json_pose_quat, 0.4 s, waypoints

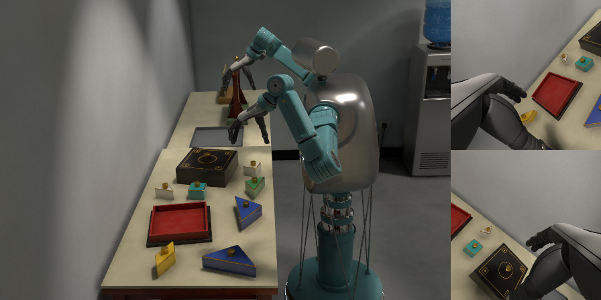R 409 27 452, 0 0 -100, 100 0 0, 96, tips 15 -12 123, 21 106 124, 4 106 125. L 316 439 398, 1 0 -100, -100 6 -1, 95, tips 15 9 124, 21 -102 125, 4 -102 125. Base. Camera 107 1907 1032, 18 -89 -41, -98 -17 -6
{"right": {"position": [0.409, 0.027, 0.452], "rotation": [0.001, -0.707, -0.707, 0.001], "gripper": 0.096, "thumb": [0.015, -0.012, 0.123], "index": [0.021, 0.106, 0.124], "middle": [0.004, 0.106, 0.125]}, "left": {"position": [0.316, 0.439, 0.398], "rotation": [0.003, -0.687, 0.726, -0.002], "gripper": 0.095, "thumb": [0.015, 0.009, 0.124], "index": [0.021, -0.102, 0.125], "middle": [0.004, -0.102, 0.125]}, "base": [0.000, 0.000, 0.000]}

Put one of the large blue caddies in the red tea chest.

{"left": {"position": [0.334, 0.382, 0.320], "rotation": [0.002, -0.509, 0.861, 0.000], "gripper": 0.059, "thumb": [0.015, -0.012, 0.124], "index": [0.021, -0.082, 0.126], "middle": [0.004, -0.082, 0.125]}}
